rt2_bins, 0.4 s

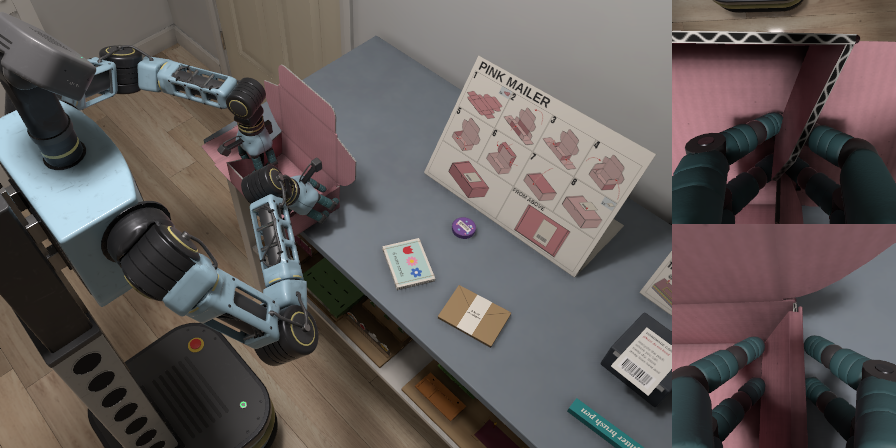R 484 -102 842, 64 1 -76, -3 -100 -4, 28, tips 18 -22 131, 19 23 131, -19 22 131, -19 -23 132. L 448 97 818, 0 0 -100, 3 100 0, 0, tips 17 6 130, 19 -7 130, -19 -8 130, -19 6 130. Base. Camera -56 -857 1981, 36 48 -80, 76 -65 -4

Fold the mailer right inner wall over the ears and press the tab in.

0 128 127 127 128 128 128 195 128 129 128 128 126 128 128 128 128 128 128 128 128 128 130 128 129 128 255 128 132 131 128 122 132 128 122 131 128 133 131 128 128 128
